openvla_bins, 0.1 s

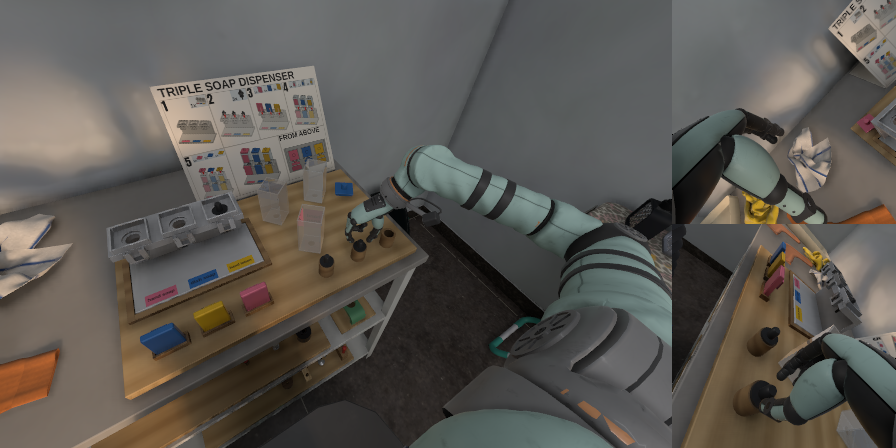R 54 32 581, -7 68 73, -99 3 -12, 14, tips 13 21 105, 13 59 105, 6 36 63. L -459 -51 182, -7 67 74, 51 66 -56, 81, tips 13 10 103, 18 -89 104, 3 -90 105. Base. Head -31 41. Camera 1370, 6 -67 -74

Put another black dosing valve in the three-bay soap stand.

128 130 130 129 128 128 22 128 129 128 128 127 128 128 128 128 128 128 128 128 128 128 255 128 128 128 128 128 128 128 128 128 128 128 128 128 128
